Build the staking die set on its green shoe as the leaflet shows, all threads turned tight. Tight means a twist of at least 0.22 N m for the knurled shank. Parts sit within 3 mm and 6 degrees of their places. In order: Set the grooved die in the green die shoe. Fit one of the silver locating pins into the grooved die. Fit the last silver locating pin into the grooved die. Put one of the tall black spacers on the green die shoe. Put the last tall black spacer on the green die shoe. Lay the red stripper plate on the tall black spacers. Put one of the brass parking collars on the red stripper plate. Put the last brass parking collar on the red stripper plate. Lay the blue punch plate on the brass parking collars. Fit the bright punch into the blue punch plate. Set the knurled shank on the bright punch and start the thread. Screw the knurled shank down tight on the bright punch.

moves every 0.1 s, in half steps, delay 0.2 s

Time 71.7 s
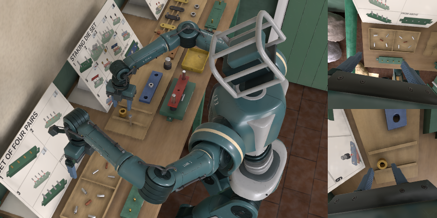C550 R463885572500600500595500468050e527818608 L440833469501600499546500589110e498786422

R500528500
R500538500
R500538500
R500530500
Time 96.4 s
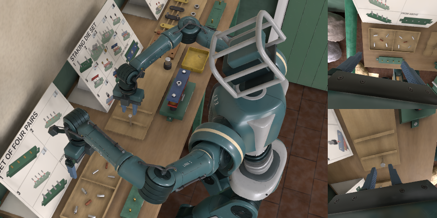C550 R471873556500600500595500468033e527810605 L440833469501600500546500589110e498786422

R502530500
R500524500
R500516500
R500508500
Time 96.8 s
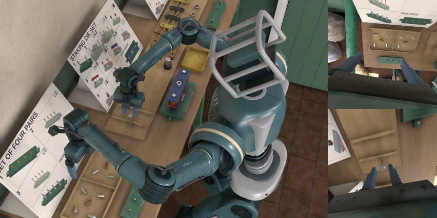C550 R472879556500600500595500468033e527812605 L440833469501600500546500589110e498786422

hold
hold
R500500500500498500467
hold
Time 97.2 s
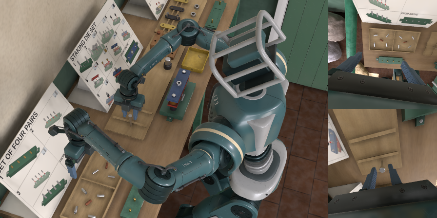C550 R471881556500600500595500468033e526813605 L440833469501600500546500589110e498786422

hold
hold
hold
hold
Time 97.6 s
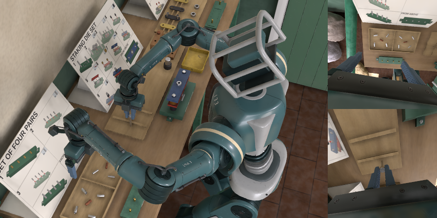C550 R471881556500600500595500468014e526813605 L440833469501600500546500589110e498786422

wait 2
R500484502
R504466504
R517446514
R533436525
R550438539
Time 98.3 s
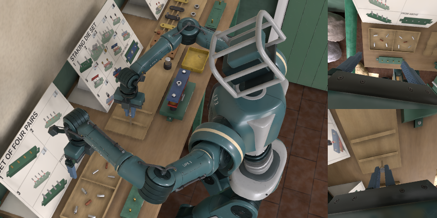C550 R472876557500600500595500468014e528809607 L440833469501600500546500589110e498786422

R563448548
R572456555
R574462557
R574464557
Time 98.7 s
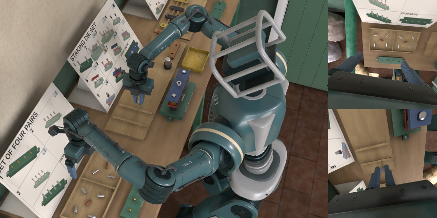C550 R484864566499600500595501469014e538801621 L440833469501600500546500589110e498786422

R574464557
R574464557e576482555
R574466557e579484551
R570468556e579490545
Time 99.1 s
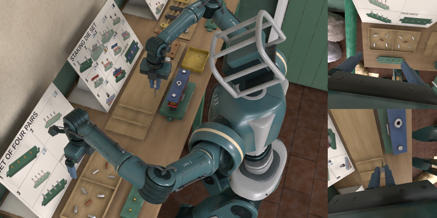C550 R500856578499600500595501469014e554797634 L440833469501600500546500589110e498786422

R565472552
R559482545
R548492538
R531504525
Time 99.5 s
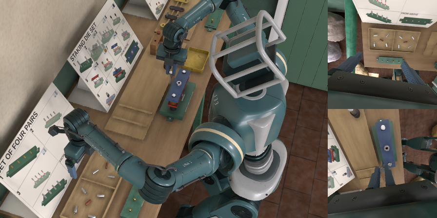C550 R515849590499600500595501469014e570797643 L440833469501600500546500589110e498786422

R515514511
R506514503
hold
hold
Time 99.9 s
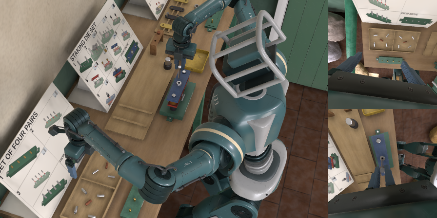C550 R521850594500600500595500469014e576799645 L440833469501600500546500589110e498786422

hold
R498506498500502502500
R498512498
R498514498
R500514500
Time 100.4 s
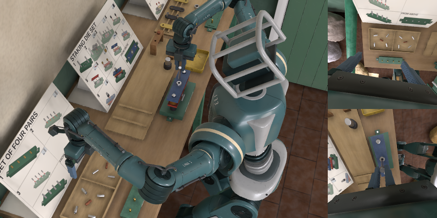C550 R521852594499600501595501468014e575799646 L440833469501600500546500589110e498786422

R500514500
R500514500
R500514500
R500516500
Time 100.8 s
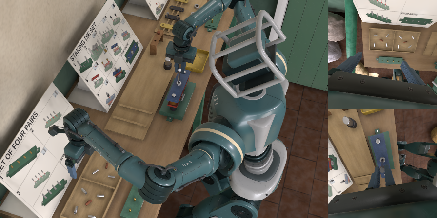C550 R520855594499600501595501468014e575801646 L440833469501600500546500589110e498786422

R500526500
R500536500e496508500
R500542500
R500542500
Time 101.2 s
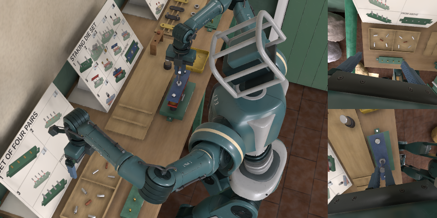C550 R520860594499600501595501468014e574802646 L440833469501600500546500589110e498786422

R500536500
R500528500
R500520500
R500514500
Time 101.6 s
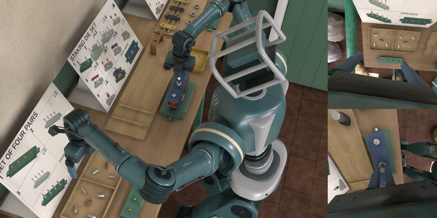C550 R520868594499600501595501468014e573806647 L440833469501600499546500589110e498786422

R500506500
hold
hold
R500502500500500500515
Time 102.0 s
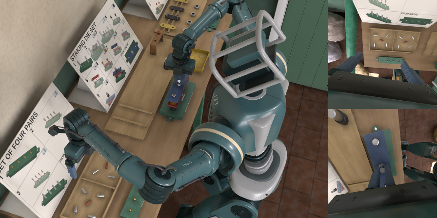C550 R520870594499600501595501468014e573807647 L440833469501600500546500589110e498786422

hold
hold
hold
hold
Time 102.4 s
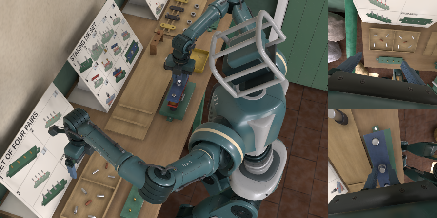C550 R520871594499600501595501468029e573807647 L440833469501600500546500589110e498786422

hold
R498484500
R498466504500498500525
R496456517500492500500
R491458535500484500500
R489474551500476500500
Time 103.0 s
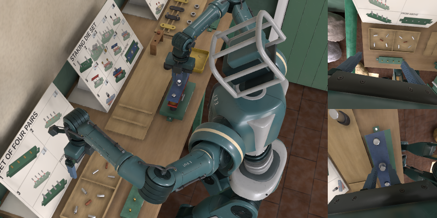C550 R520866595499600501595501469039e575805647 L440833469501600500546500589110e498786422

R486494564500470498500
R485510570500466498500
R483516572500466500500
R483520570500466500500e519512506
